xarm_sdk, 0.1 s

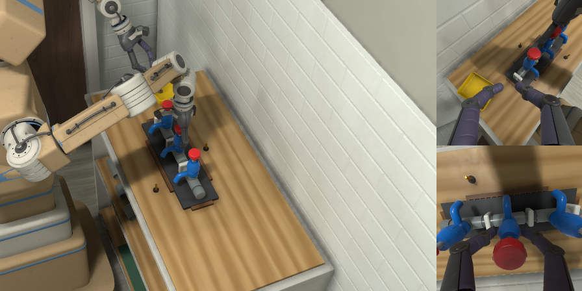R 498 -138 122, 0 0 -100, 14 99 0, 43, tips 0 -30 146, 0 30 146. L 476 97 226, 40 -41 -82, -71 -71 1, 19, tips 0 18 146, 0 -18 146. Base. Camera -37 -1295 1512, 34 58 -74, 91 -41 10
right.set_servo_cartesian([498.1, -137.5, 122.2, 179.8, -0.1, 171.9])
right.set_gripper_position(292)
right.move_thumb(0.0, -30.3, 145.7)
right.move_index(0.0, 29.7, 146.4)
left.set_servo_cartesian([476.5, 96.6, 226.2, 179.5, -35.3, -44.7])
left.set_gripper_position(130)
left.move_thumb(0.0, 18.2, 145.9)
left.move_index(0.0, -17.6, 146.4)
base.move(0.0, 0.0, 0.0)

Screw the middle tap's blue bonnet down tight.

right.set_servo_cartesian([498.4, -137.7, 122.1, 179.8, -0.2, 202.1])
right.set_gripper_position(291)
right.move_index(0.0, 29.6, 146.4)
left.set_servo_cartesian([476.5, 96.4, 225.9, 179.4, -35.4, -44.7])
left.set_gripper_position(131)
left.move_thumb(0.0, 18.1, 146.0)
left.move_index(0.0, -17.5, 146.4)
